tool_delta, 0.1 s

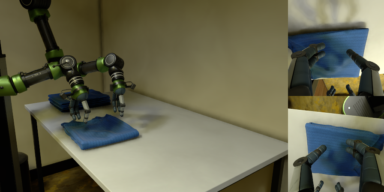R -280 371 1096, 0 100 0, -72 0 69, 49, tips 0 -34 145, 12 33 146, -12 33 147. L -120 371 1198, -1 100 0, 36 1 -93, 54, tips 0 36 145, 12 -35 147, -12 -35 147. Base. Camera 475, 0 24 97, 100 1 0

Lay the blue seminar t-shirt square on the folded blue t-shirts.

R511471506500500511501t500500500i500500500m500500500 L510535506499501491501t500500500i500500500m500500500 B500500500
